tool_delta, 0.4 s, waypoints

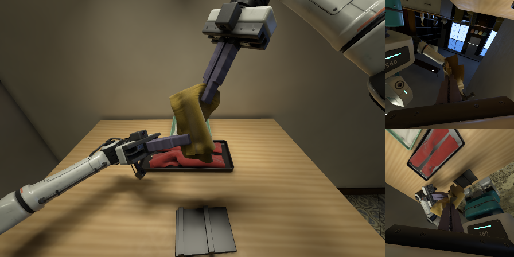R 26 123 300, -41 85 -33, 65 2 -76, 3. L -15 217 274, 88 -40 -25, 39 33 86, 3. Base. Head 0 34. Camera 453, 0 57 82, 100 0 0

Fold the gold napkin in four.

R502500500501498501503 L498501498498505500497 B500500500 E500501
